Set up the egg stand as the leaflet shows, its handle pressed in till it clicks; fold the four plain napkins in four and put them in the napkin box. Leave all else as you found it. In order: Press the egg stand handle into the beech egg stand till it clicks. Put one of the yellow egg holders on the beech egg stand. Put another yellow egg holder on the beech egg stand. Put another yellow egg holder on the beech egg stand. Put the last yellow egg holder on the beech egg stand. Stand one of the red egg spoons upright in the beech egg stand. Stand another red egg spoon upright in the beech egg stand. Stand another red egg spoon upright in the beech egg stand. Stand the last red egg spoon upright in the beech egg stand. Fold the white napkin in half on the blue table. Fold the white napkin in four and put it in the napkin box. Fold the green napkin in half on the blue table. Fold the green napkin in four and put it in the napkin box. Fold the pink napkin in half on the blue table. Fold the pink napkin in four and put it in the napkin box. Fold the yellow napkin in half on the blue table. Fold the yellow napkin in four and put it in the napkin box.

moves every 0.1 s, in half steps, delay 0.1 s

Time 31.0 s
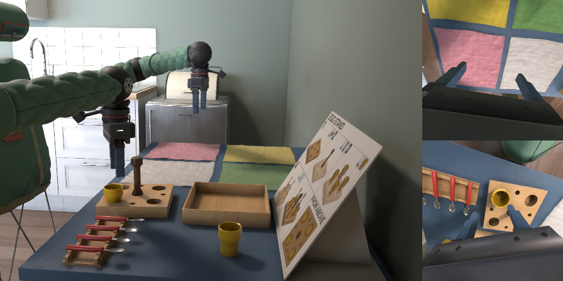C512 R448575486500600501463499593068e387529375 L492558633500600500479500402110e413523730

R561492423500518500500e481512490
R564492429499518498500e491510496
R567494436499520498500e500504500
R573496442500520500500e513502507
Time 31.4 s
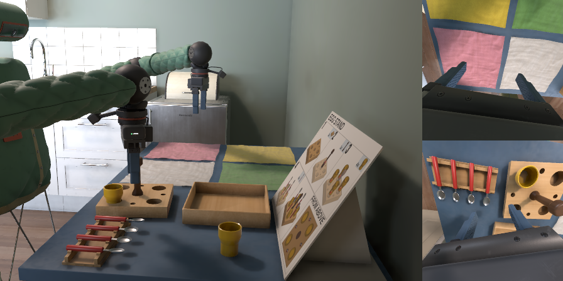C512 R462574471500600500476500597068e383530373 L492558633500600500479500402110e413523730

R577498449500520500503
R581500453499522498500
R584500454497522499500
R584500454497522499500e542500523
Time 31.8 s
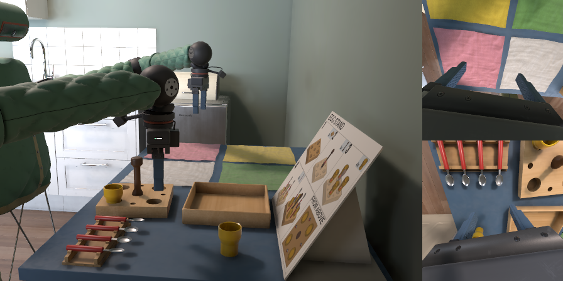C512 R480574460499600501492499600071e388531375 L492558634500600500479500402110e413523730

R583502457499522498500e543498524
R585500456501522497500e544498526
R583500457499522498500
R583502457499522498500
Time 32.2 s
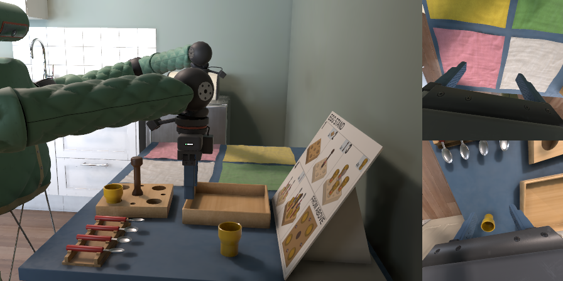C512 R500575449499600500510500599071e395530379 L492558633500600500479500402110e413523730

R577510462499520498500
R558528473499514498500
R535544485
R517542493499502498500
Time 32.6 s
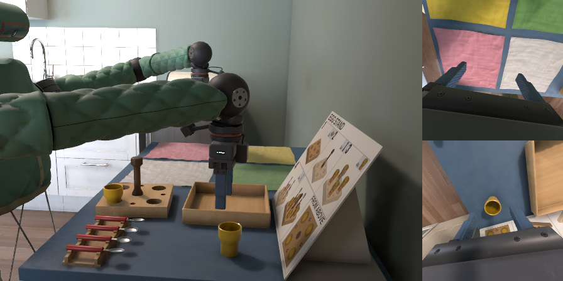C512 R513579443499600500520500598071e402533383 L492558633500600500479500402110e413523730

R505526497
R502510499
hold
hold
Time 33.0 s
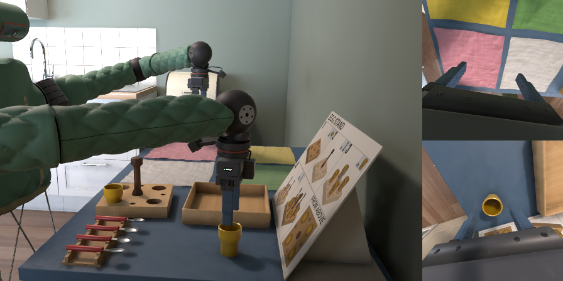C512 R515585443500600500521500598071e403534384 L492558633500600500479500402110e413523730

hold
R497502499
R496508497502500499497
R496518497
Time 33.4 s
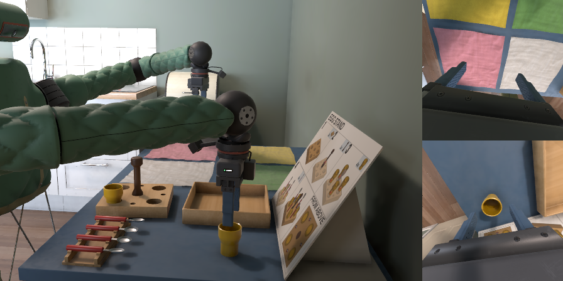C512 R515586443500600500521500598071e403535383 L492558634500600500479500402110e413523730

R496526497
R496530497500502500500e510510506
R496530497
R497520499
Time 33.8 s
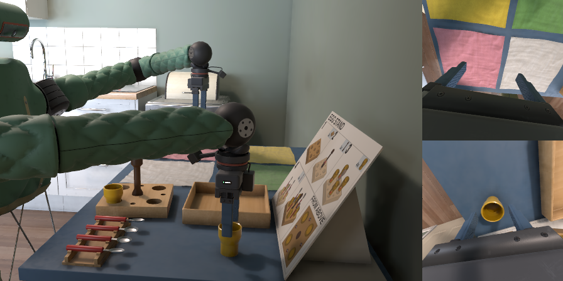C512 R515592442500600500522500598068e402537383 L492558633500600500479500402110e413523730

R497514499
R497504499502500499497
hold
R497498499500500500500
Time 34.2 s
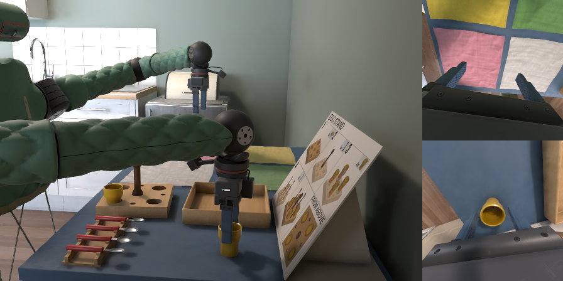C512 R514594442500600501522499598065e402538383 L492558633500600500479500402110e413523730

hold
hold
hold
R497496499500500500495
hold
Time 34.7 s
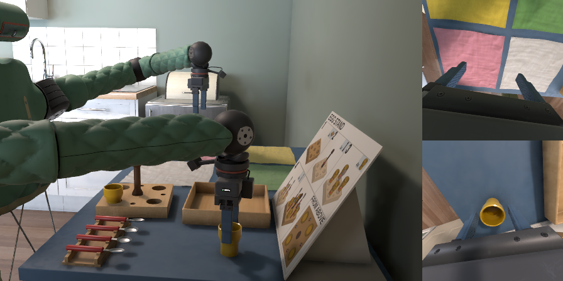C512 R514594442500600500522500598062e402538383 L492558633500600500479500402110e413523730

R497498499500500500495
hold
R499498498500500500495
hold
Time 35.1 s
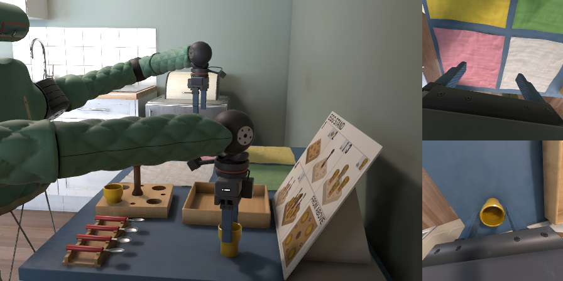C512 R514594442500600500522500598052e402538383 L492558633500600500479500402110e413523730

R497496499500500500495
hold
R497498499502500499495
hold
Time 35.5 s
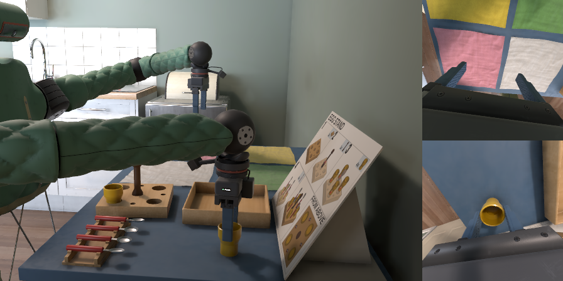C512 R514594443500600501522499598048e402538383 L492558633500600500479500402110e413523730

hold
hold
R499488498
R499474498
R497454499
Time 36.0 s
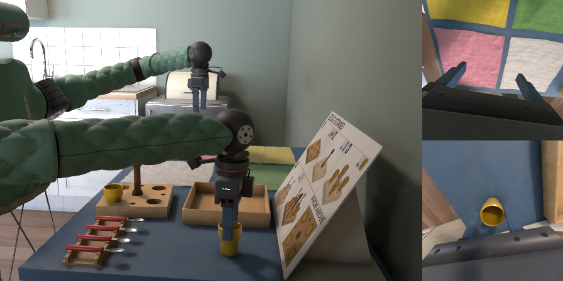C512 R515592442500600501522499598048e402537383 L492558633500600500479500402110e413523730

R496436500
R490428508
R482432517
R467450532
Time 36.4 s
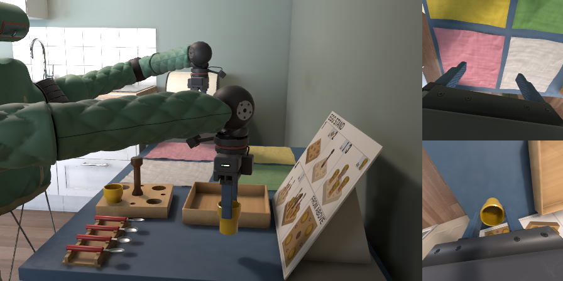C512 R512577445500600501522499598048e402532383 L492558634500600500479500402110e413523730

R454472546e502484504
R445488558
R439494563
R435498565
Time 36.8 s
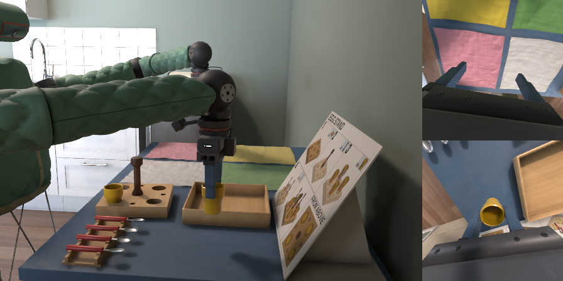C512 R500575458501600501522499598048e399530382 L492558634500600500479500402110e413523730

R437496564
R436496567
R438496566
R438498566e512492509
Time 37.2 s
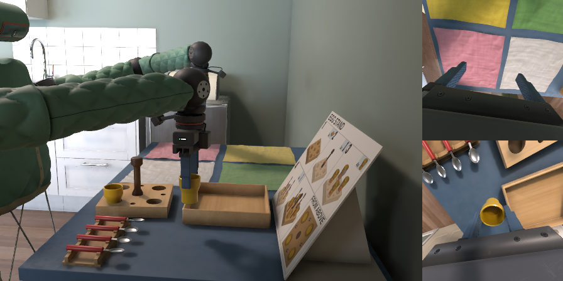C512 R489575471500600501522499598048e399530382 L492558634500600500479500402110e413523730

R436498567
R436496567
R438498566
R441502562
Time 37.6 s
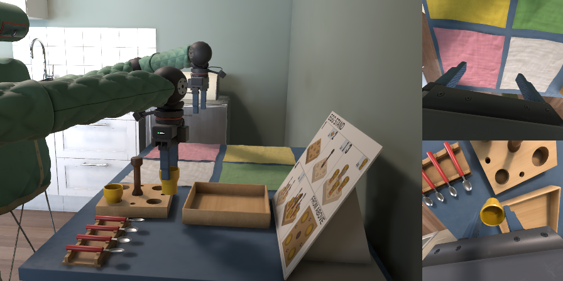C512 R476575485500600501522499598048e401528383 L492558634500600500479500402110e413523730

R447510557
R462528539e521510514
R477544520e514514508
R489540506e509520504
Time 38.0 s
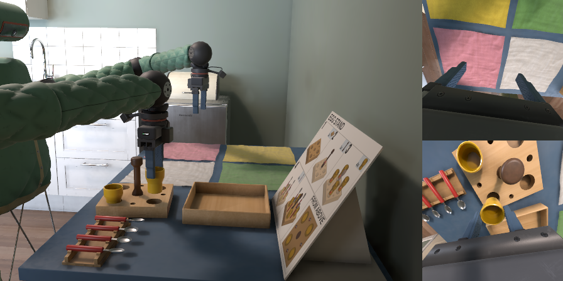C512 R468582494500600500522499598048e404529385 L492558634500600500479500402110e413523730

R496524500
R497510499
hold
hold
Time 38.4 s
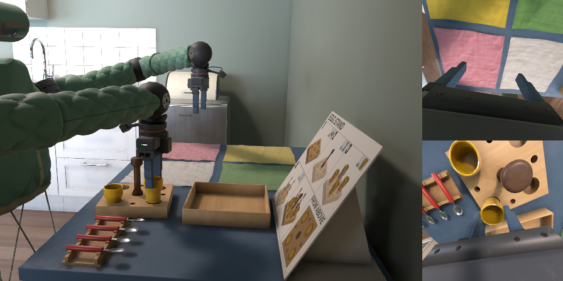C512 R467585495500600501522499598048e404531385 L492558633500600500479500402110e413523730

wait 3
R499500498
R499502498
R498504501
R498504501
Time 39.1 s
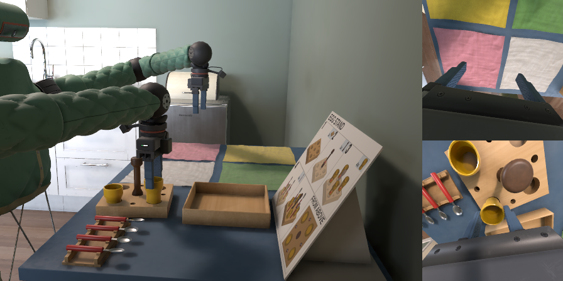C512 R467586495500600501522499598048e404531385 L492558633500600500479500402110e413523730

R497504499
R497506499
R497506499
R499506498
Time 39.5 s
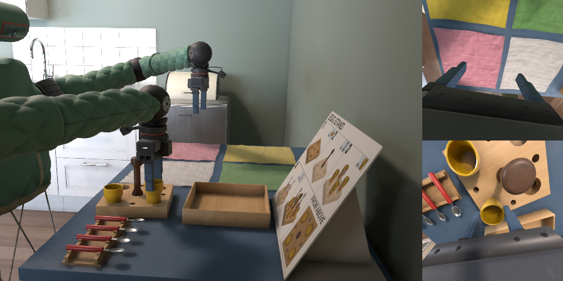C512 R467588495500600501522499598048e405532385 L492558633500600500479500402110e413523730

R499504498
R497504499
R497504499
R497506499
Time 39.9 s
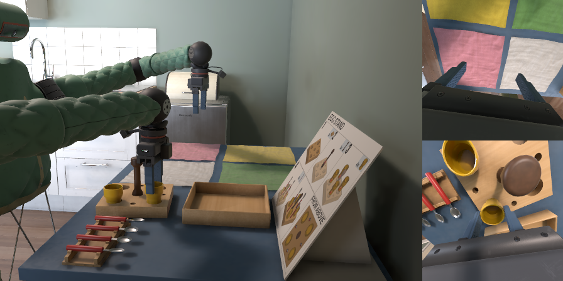C512 R467590495500600501522499598048e405533385 L492558633500600500479500402110e413523730

R499506498
R499506498
R497504499
R497498499
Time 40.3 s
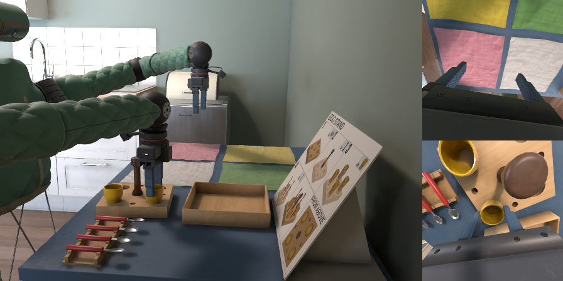C512 R468591495500600501522499598048e405534385 L492558633500600500479500402110e413523730

hold
hold
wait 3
R497498499500500500516
hold
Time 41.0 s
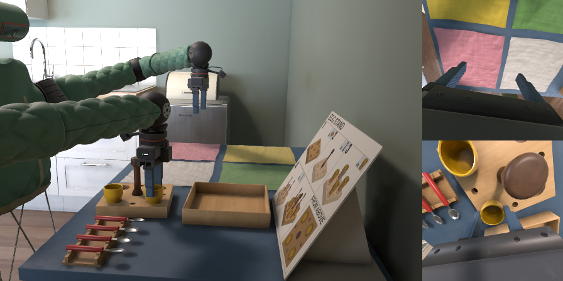C512 R467591495500600501522499598048e405534385 L492558633500600500479500402110e413523730

hold
hold
hold
hold
R499486498 L502498495
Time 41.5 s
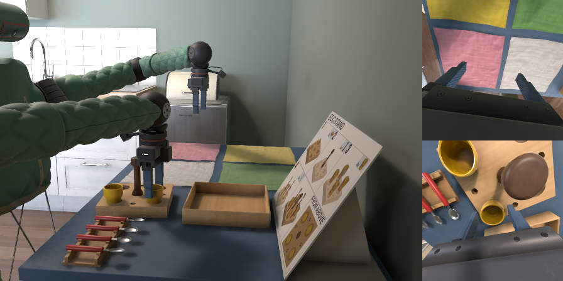C512 R467591495500600501522499598064e405534385 L492558633500600500479500402110e413523730

R499474498 L506498490499502498500
R499456498 L514498483
R498440496 L520500478500504496497
R497436490500508500500 L528500471499506494500
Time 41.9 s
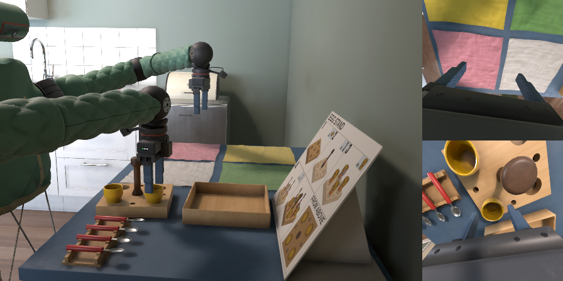C512 R468585495500600501522499598064e404531385 L495558631501600499478500403110e416521728

R497446486500516500500 L530500468497506495495
R497462479500524500500e488480495 L531500465497506495500
R496478472500530500497 L533502464497506495500
R495486471500534500500 L532500467497504495500e536482471
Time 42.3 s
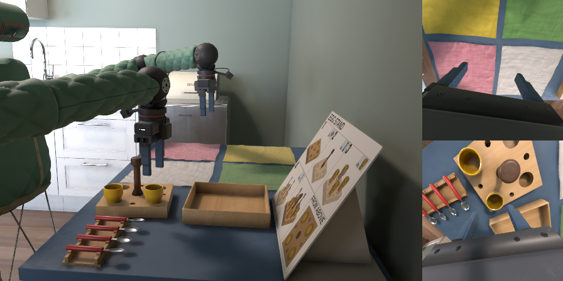C512 R467575491500600501535499594064e401526383 L502559624505600498473499404105e423519724

R497488470500534500500 L532502467499504494496e535480472
R497486470500534500500 L532502467499506494500
R497486470500536500500 L532502467497506495500
R498486471500534500500 L532500467497506495500
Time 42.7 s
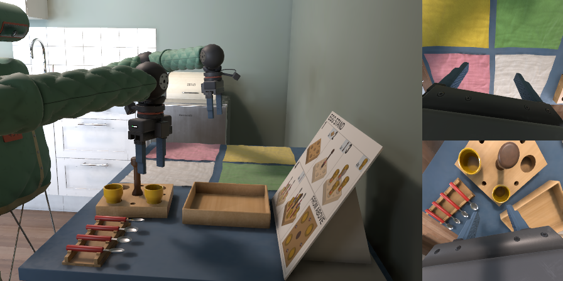C512 R467572485500600501558499582061e396525380 L509561617508600496469499405101e429515719

R498486471500534500496 L532500467499506494497
R495486471500534500500 L532502467499506494500
R494486469500534500500 L531502465497506495500e535488467
R494488469500534500500 L532500467497506495500
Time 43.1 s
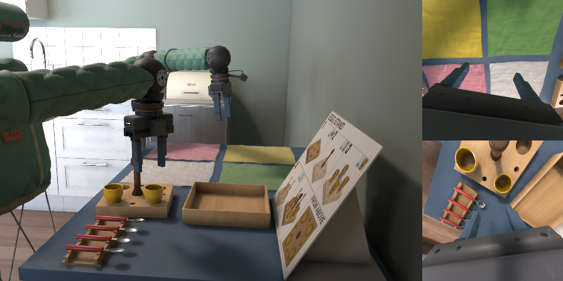C512 R467570479500600501577500564057e391525378 L517562610511599494465499406098e435513714

R497488470500534500500e484494493 L532500467499506494496
R496488472500534500500 L532502467499506494500
R496490472500536500496 L534502466497506495500
R495496473498534501500 L532502467497506495500
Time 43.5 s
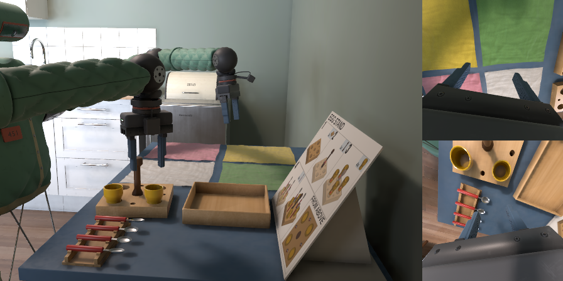C512 R467568473500600501591500542057e386523375 L524563603515599492461499408094e440512708

R495496473498534501495 L531500465497506495497
R493498474500534500500 L532502467499504494500
R493500474500534500500 L532502467499504494500e533494464
R491500475500534500500 L532500467497506495500e531496465
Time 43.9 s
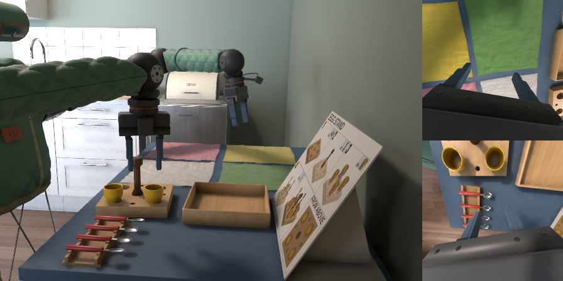C512 R466568466499600500599501514052e382524373 L533564595518598490457499410091e446511702

R492500477499536498497 L532500467497506495497e533498461
R494500476499534498500 L532502467497506495500e532498462
R494500476500534500500e484498493 L532502467499506494500
R492500477500534500500 L533502468499506494500
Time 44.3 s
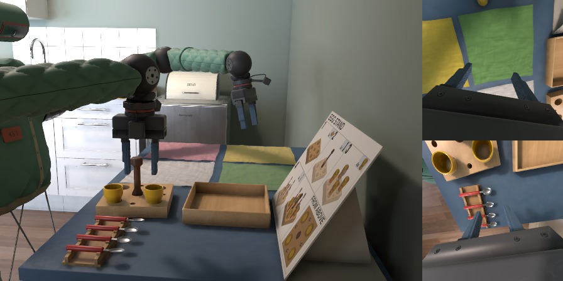C512 R465569462500600500600500492049e377524371 L539565589521597487453498412088e451510696

R492498477500536500500 L532502467497506495496
R494500476500534500500 L533502468497506495500
R494500476500534500496 L531502469497506495500
R492500477500534500500 L532500467496506493500
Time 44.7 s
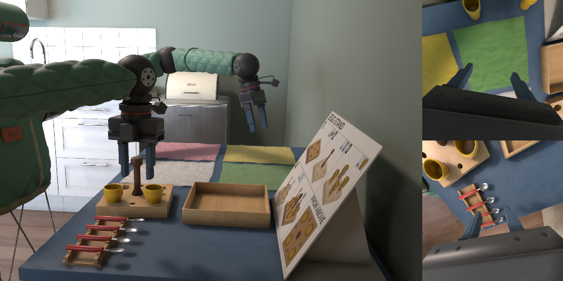C512 R464569457500600500594500466049e373524369 L547566582524596485449499414084e456511689

R492500477500534500495 L532500467498506492497
R492500477500534500500 L532502467499504494500e530506459
R494500476500534500500 L530506468498504496500e531504456
R494500476498534501500 L530506468498506496500e529506457
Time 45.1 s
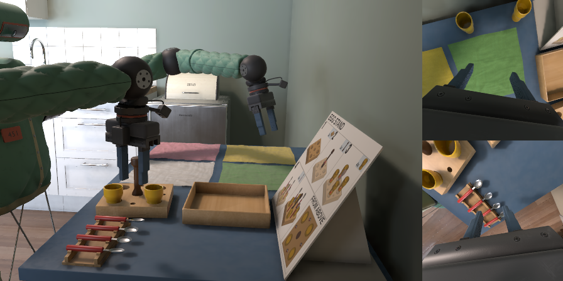C512 R462570452500600500582500443044e368525367 L554567574527595483446500416081e461511683

R492502477497534504497 L529506466497506495497
R491506480498530508500 L528506468498504496500
R492510482495528512500e515496506 L528508468498504496500
R492514482493526517500 L527508467498506496500
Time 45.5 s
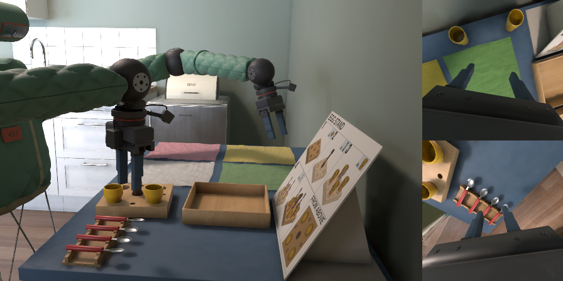C512 R461571446495600499566503425041e367526367 L561569567528594480443500418078e465512676

R490516482491524521500 L527508467498506496500
R490516485492524523500 L526510468496504497500
R490516485492524523497 L526510465496504497496
R490516485492524523500 L527508467498504496500e527512449
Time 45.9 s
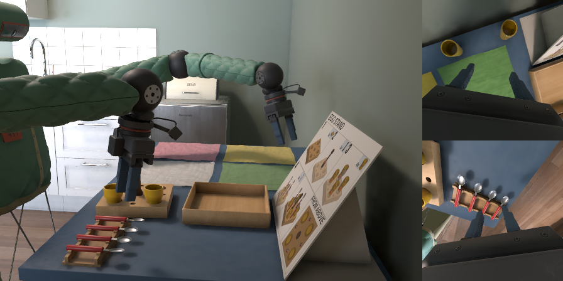C512 R459576442477597496548508413041e371525368 L568572558529593477439500421078e470515668

R490516485492524523500 L526510468498504496495
R490516485490524524500 L526508468498504496500
R490516485490524524500e529498511 L526510465498504496500
R492514486492524523500e528486514 L527508467498504496500
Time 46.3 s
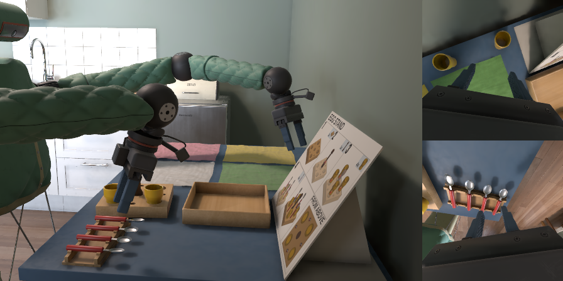C512 R457580438460591495530509405038e375525370 L574575550530592475437500423073e474516660

R491514487493524524496e530474518 L526510468498504496500
R491514487492524523500e527472517 L526510468496504497497
R491514487492524523500e527474517 L526510468496504497500
R491514487492524523500e529488516 L525512470499504498500
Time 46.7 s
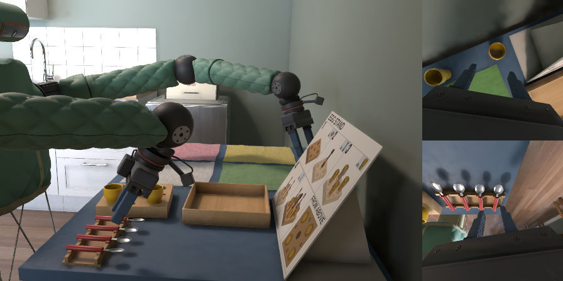C512 R456584435446584499513507401034e378519372 L579577544531591473435500424070e477519652

R492514486492524523500 L521516472499504498500
R493512488493522520500 L516522480
R493510492493518517500 L512522489
R494506497495512512500 L506518494
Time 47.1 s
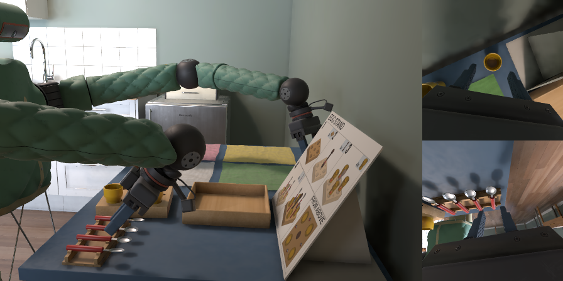C512 R455587432433574505495503400034e380520373 L584582538531591472433500426070e480523646

R497502499497508506500 L503510501
R498498501497504504500 L501502502
hold
R498498501500500500500
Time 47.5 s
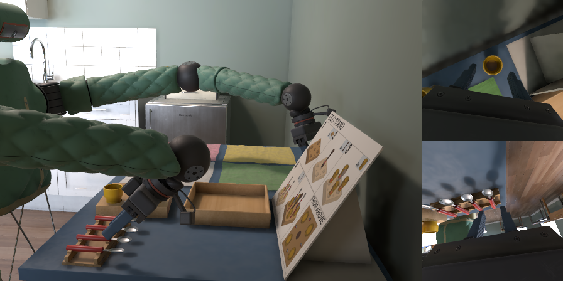C512 R454588431430571507490500401034e381520374 L585584537531591472433500426070e480524645

hold
hold
hold
R497496504 L497496504
R498494505 L496494505
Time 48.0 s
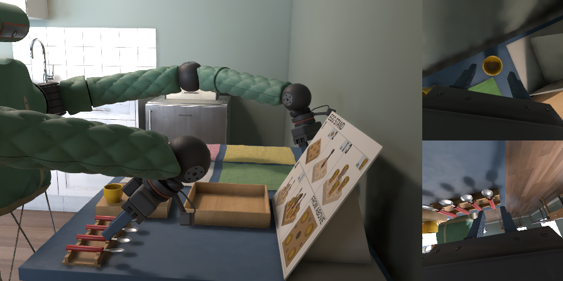C512 R454588431430571507490500401034e381521373 L585584537531591472433500426070e480524645

Le505504484
hold
hold
hold
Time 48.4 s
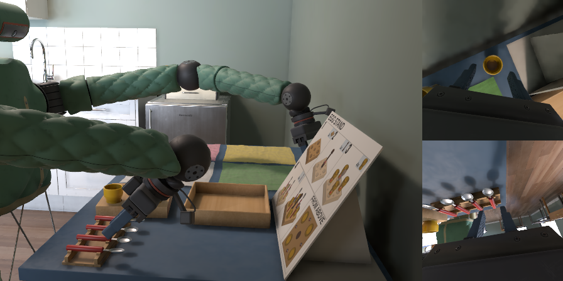C512 R454588432430571507490500401034e381520373 L585584538531591472433500426070e480523646

L499502503500500500497
L500506500
L503514496
L508520493
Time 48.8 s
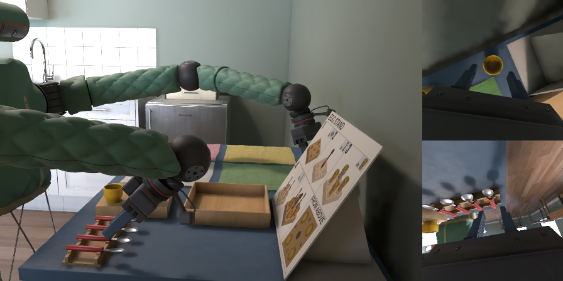C512 R454588432430571507490500401034e381520373 L585585537531591472433500426067e480524645

L510526492
L511530492
L509530491
L507526492499502498500
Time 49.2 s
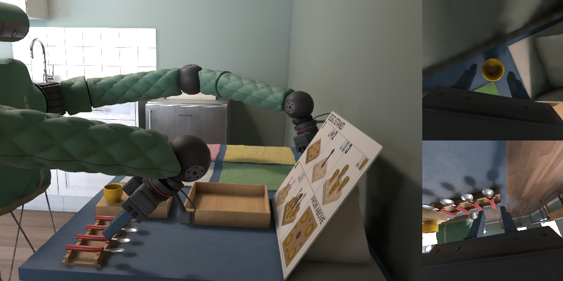C512 R454588432430571507490500401034e381520373 L588592535531591472433500426067e482528641

L505516497
L503510501e505514477
Le505508477
hold
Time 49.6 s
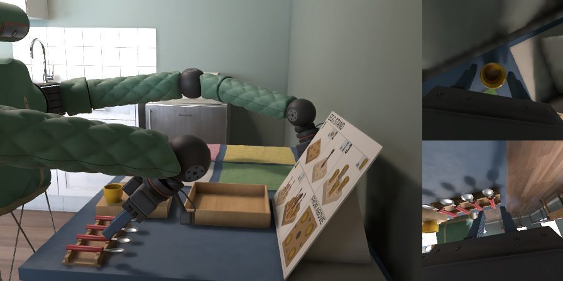C512 R454588432430571507490500401034e381520373 L589596534531591471432500426067e482529640

hold
hold
L498498501500500500493
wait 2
L496496502500500500493
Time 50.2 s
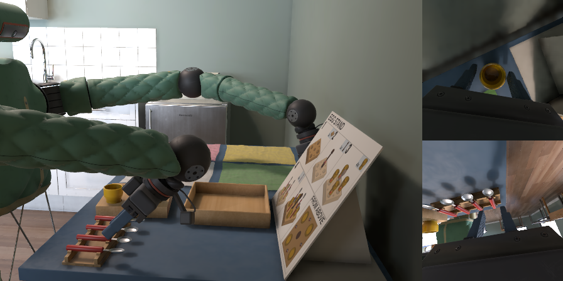C512 R454588432430571507490500401034e381520373 L589596534531591471432500426060e482529640

hold
L499496503500500500493
hold
L498498501500500500493
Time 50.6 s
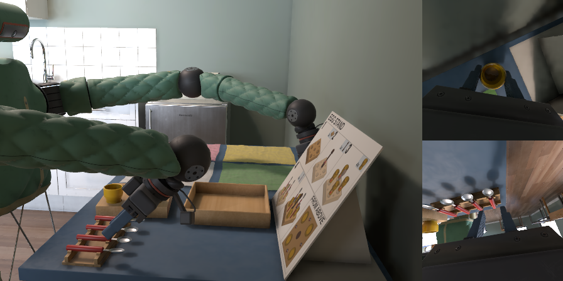C512 R454588432430571507490500401034e381520373 L589596534531591472432500426049e482529640

hold
hold
L496498502500500500504
hold
hold
L499498503
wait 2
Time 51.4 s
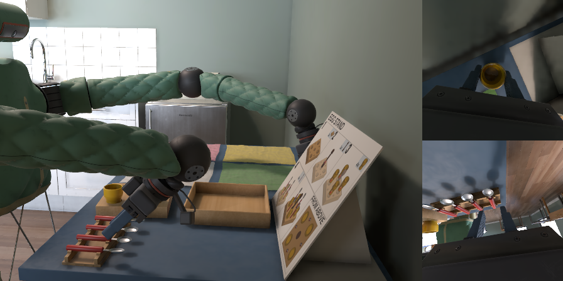C512 R454588432430571507490500401034e381520373 L589596534531591472432500426049e482529640

hold
L497488504
L494476506
L490452508
L487434509
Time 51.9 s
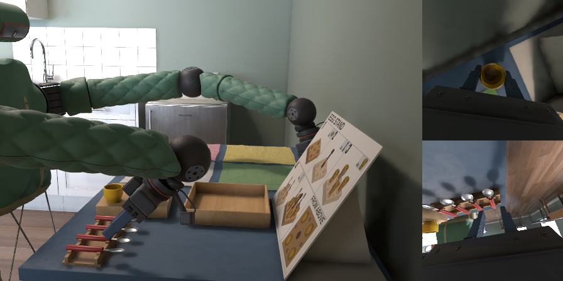C512 R454588432430571507490500401034e381520373 L588593534531591472432500426049e482527641

L476428511499502498500
L463436511500504500500e491480516
L443452508500510500500e490480524
L425468505500514500500e489488534
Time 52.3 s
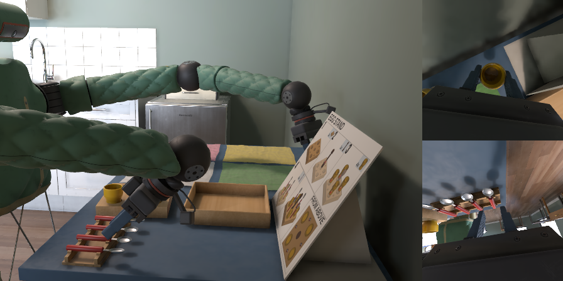C512 R454588432430571507490500401034e381520373 L582579536531591471431501428049e479520648

L412482502498518501500e489496538
L410486502499518503500
L407488501501518502500
L404488500500520500500e487502535
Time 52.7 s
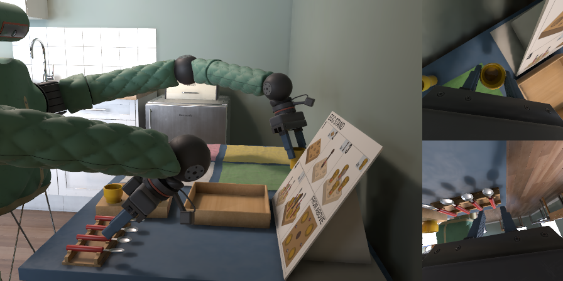C512 R454588432430571507490500401034e381520373 L564576536527591467422500437049e475518659

L407488501498520501500e488502532
L404488500498520501500e488504532
L405490502501518502500e489504529
L405490502501518502500e490504524
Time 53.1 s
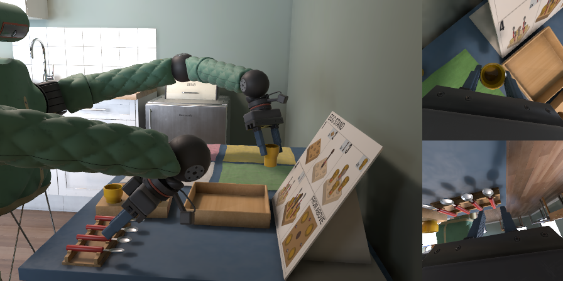C512 R454588432430571507490500401034e381520373 L544574536522590464414501449049e470516669

L407488496500518500500e491504521
L406490495500518500500e492504518
L406494490499518503500e495504512
L410498486499518503500e498504505
